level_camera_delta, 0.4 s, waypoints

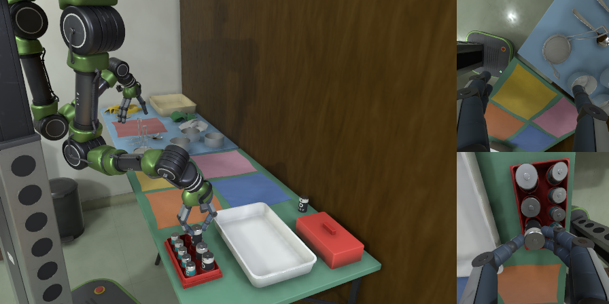R -75 626 865, -1 100 0, -92 -1 -40, 24, tips 0 -20 144, 12 21 146, -12 21 146. L -413 497 1521, 0 100 0, 52 0 85, 126, tips 0 75 145, 12 -74 147, -12 -74 147. Base. Camera 1523, 1 40 92, 100 -3 0

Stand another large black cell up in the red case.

R502512500498500504485t500516494i500486495m500485495 B500500500
